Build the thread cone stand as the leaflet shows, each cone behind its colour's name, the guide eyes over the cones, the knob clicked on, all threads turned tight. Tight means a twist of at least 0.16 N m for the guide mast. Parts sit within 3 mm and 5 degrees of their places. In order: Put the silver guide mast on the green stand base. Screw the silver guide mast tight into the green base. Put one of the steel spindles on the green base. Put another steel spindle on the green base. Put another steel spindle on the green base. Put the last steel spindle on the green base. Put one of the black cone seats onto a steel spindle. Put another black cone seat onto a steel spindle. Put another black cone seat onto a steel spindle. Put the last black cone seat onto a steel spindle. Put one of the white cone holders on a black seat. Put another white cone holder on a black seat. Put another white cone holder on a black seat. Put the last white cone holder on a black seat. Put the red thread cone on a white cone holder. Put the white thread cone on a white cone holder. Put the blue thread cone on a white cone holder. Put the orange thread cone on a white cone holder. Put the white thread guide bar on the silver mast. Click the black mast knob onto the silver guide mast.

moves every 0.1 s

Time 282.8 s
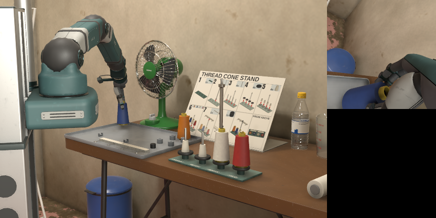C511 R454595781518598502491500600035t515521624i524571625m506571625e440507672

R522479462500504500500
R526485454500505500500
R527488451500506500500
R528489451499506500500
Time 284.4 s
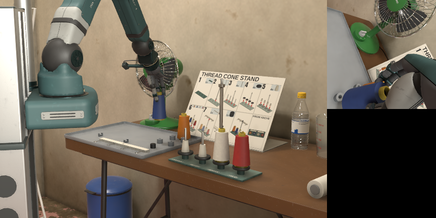C511 R497574704517598495532499595035t515521624i524571625m506571625e453455629

R531489450499511500500
R531489450499512500500
R531489450499512500500
R531489450499513500500t499513498
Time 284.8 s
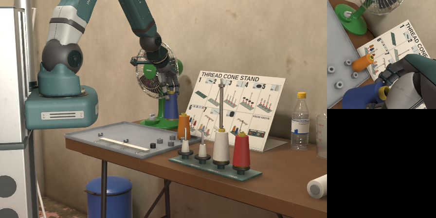C511 R507571686516599493545499589035t515521624i524571625m506571625e453450617

R531489450499513500500
R531489449499513500500
R532489449499514500500
R531489449500514500500
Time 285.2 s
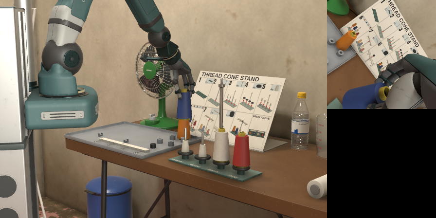C511 R520566663513599489563500578035t514521624i524571625m506571625e452447608

R531490449500514499500
R530495450499513499500
R527502454499512500500
R519514469499508500500
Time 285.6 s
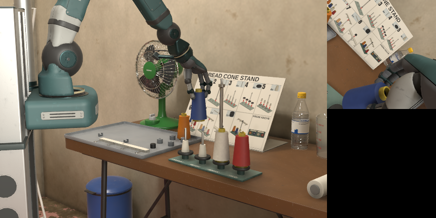C511 R531564644511599487577500564035t514521624i524571625m506571625e453446602

R510522484t502513497
R505518494
hold
hold
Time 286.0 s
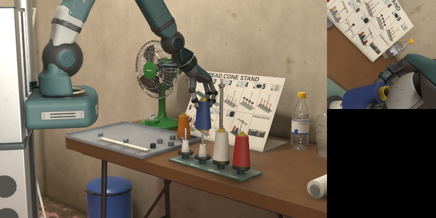C511 R533570641511598486578500562035t515521624i524571625m506571625e458448604

hold
hold
R500510500
R499522500
